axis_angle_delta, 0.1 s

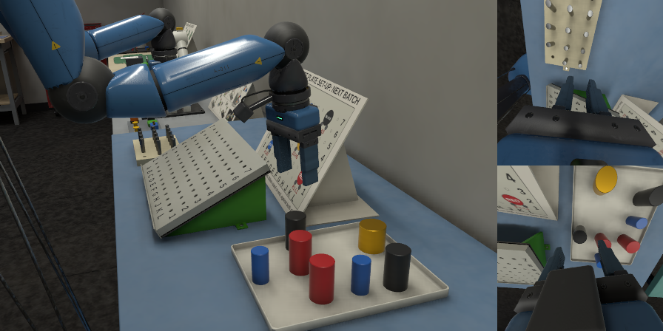R 493 -363 164, 10 -1 -100, -8 -100 0, 66. L 559 259 175, 0 0 -100, 94 -34 0, 27. Base. Camera -26 -945 474, 54 76 -36, 81 -59 -4

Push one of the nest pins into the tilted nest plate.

right position: 0.1 0.3 0.1; rotation: -0.92 0.39 0.00 0.2
left position: 0.1 0.3 -0.1; rotation: -0.84 0.55 0.00 0.2
base: 0.0 -0.1 0.1
